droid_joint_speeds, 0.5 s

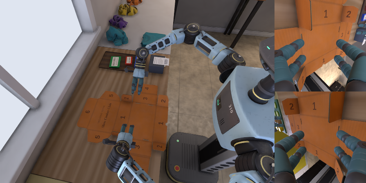R joints 101 49 -110 86 -43 58 -70, 536 -132 118, 2 67 -75, 0 -75 -67, 60, tips 19 -38 131, 19 38 132, -19 38 131, -19 -38 131. L joints 100 51 -109 88 -44 58 -69, 532 134 118, 2 -67 -74, 1 -74 67, 59, tips 19 38 131, 19 -38 131, -19 -38 131, -19 38 131. Torso joints 681. Base. Camera 436 374 846, 11 -56 -82, -98 -18 -1

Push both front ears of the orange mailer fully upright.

[0.11, 0.84, -0.15, 1.09, -0.48, -0.16, 0.33, 0.47, 0.000, 0.000, 0.000, 0.000, 0.000, 0.000, 0.000, 0.000, 0.000, 0.000, 0.000, 0.000, 0.15, 0.82, -0.22, 1.08, -0.46, -0.17, 0.31, 0.46, 0.000, 0.000, 0.000, 0.000, 0.000, 0.000, 0.000, 0.000, 0.000, 0.000, 0.000, 0.000, 0.000, 0.000, 0.000, 0.000]
